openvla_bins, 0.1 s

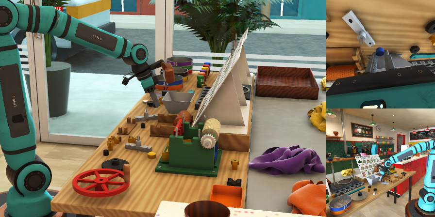R -26 -23 2003, 38 86 35, -11 -33 94, 20. Base. Camera 1414, 1 -96 -30

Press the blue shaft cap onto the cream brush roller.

120 123 112 138 130 131 0 128 128 128
